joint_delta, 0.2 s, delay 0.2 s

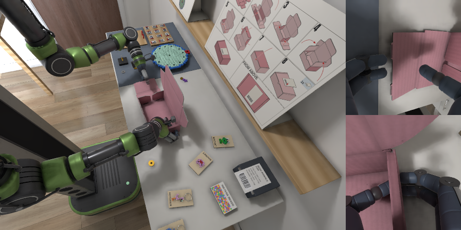R joints -12 -15 98 43 -48 66, 489 -105 15, 63 -4 -77, 0 -100 5, 4, tips 0 -19 127, 12 2 128, -12 2 129. L joints 25 -3 91 59 -103 71, 438 231 33, 15 -34 -93, 2 -94 34, 47, tips 0 32 129, 12 -32 131, -12 -32 131. Torso joints 682. Base. Camera 346 -415 723, 20 49 -85, 95 -32 3

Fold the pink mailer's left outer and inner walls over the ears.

R501501499502500499497t500514492i500488492m500488493 L480463508503555502501t500500500i500500500m500499500
